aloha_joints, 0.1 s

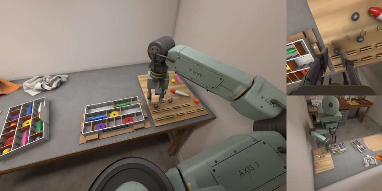R joints 91 104 -70 123 -67 98 -126, 559 -161 867, 0 0 -100, -31 -95 0, 36. Torso joints 531. Base. Head -14 46. Camera 234 -20 1261, 67 -17 -72, -24 -97 0
[1.582, 1.816, -1.226, 2.148, -1.170, 1.711, -2.192, 0.30, 0.531, 0.000, 0.000, 0.000, -0.245, 0.803]

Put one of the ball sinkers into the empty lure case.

[1.588, 1.813, -1.239, 2.136, -1.188, 1.711, -2.258, 0.30, 0.531, 0.000, 0.000, 0.000, -0.244, 0.803]
